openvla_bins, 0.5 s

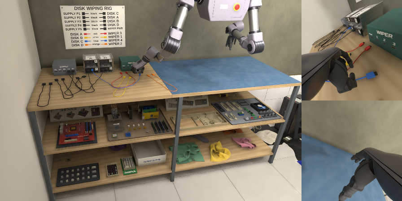R 679 -464 2066, -3 88 48, 9 -47 88, 96, tips 15 -12 123, 26 105 124, 5 106 125, -16 106 122, -40 102 103. L -105 -209 1875, -5 78 62, 99 -6 15, 5, tips 16 -32 108, 22 -60 109, 5 -44 75, -11 -40 66, -27 -38 59. Base. Camera 736, 3 -88 -47

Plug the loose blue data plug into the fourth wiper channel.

128 128 128 128 128 128 255 128 128 128 128 128 128 128 128 128 128 128 128 128 128 128 136 128 130 127 129 129 14 128 128 128 128 128 128 128 128 128 128 128 128 128 128 128 128 128 128
